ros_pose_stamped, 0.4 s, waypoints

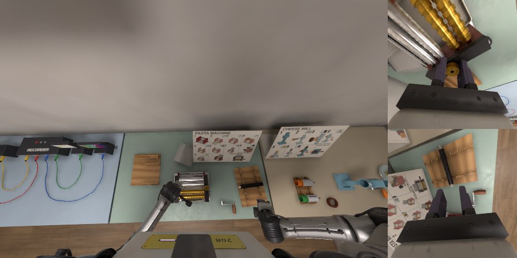R 88 -351 1105, 27 -28 -92, -96 -2 -28, 30. L 161 104 1037, 0 0 -100, -68 73 0, 26. Base. Head 0 69. Camera 216 0 1876, 36 0 -93, 0 -100 0
right_pose: {position: {x: 0.0883, y: -0.3512, z: 1.1047}, orientation: {x: -0.685, y: 0.701, z: -0.198, w: 0.001}}
right_gripper: {position: 0.0301}
left_pose: {position: {x: 0.1608, y: 0.1041, z: 1.0368}, orientation: {x: 0.365, y: -0.931, z: 0.000, w: 0.001}}
left_gripper: {position: 0.0259}
base: {forward: 0.0000, left: 0.0000, turn_left: 0.000}
head: {pan: 0.002, tilt: 1.200}

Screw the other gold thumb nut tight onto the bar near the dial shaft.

right_pose: {position: {x: 0.0884, y: -0.3510, z: 1.1047}, orientation: {x: -0.685, y: 0.701, z: -0.198, w: 0.001}}
left_pose: {position: {x: 0.1618, y: 0.1041, z: 1.0378}, orientation: {x: 0.266, y: -0.964, z: 0.000, w: 0.001}}
left_gripper: {position: 0.0178}
head: {pan: 0.005, tilt: 1.200}
